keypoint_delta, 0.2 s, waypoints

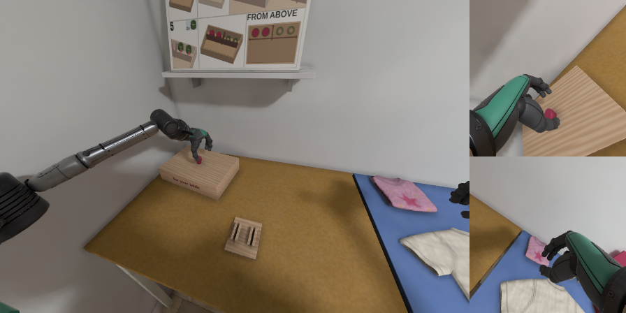R 508 319 220, 7 95 32, 28 -32 90, 16, tips 15 31 124, 23 62 125, 6 62 125, -10 40 66, -22 39 60. L -145 353 526, -1 99 14, -48 11 -87, 55, tips 15 -11 124, 24 -81 125, 6 -81 125, -10 -40 66, -21 -39 59. Base. Head 14 26. Camera 491, -2 58 81, 100 4 0

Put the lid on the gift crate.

R500501500499501497502498505t500500500m500501500r500500500l500500500 L540488466514500503497498500t500498500i500501500m500500500r500500500l500500500 B500500500
